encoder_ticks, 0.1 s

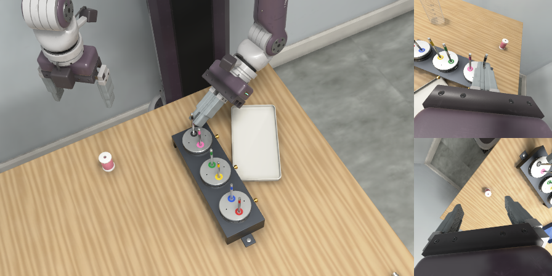R joints 24 12 32 108 1 27 2, 359 -321 213, 0 0 -100, 44 90 0, 94. L joints -24 26 82 62 -46 -53 -172, 404 -108 104, 35 -79 -50, -91 -41 0, 3. Torso joints 794. Camera 1004 -222 983, -53 11 -84, 27 96 -4
2320,2187,2415,3277,2054,2360,2070,94,1770,2347,2982,2752,1526,1444,91,3,794

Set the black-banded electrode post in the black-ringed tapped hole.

2320,2187,2415,3278,2054,2359,2070,94,1770,2361,2985,2742,1531,1439,85,0,794
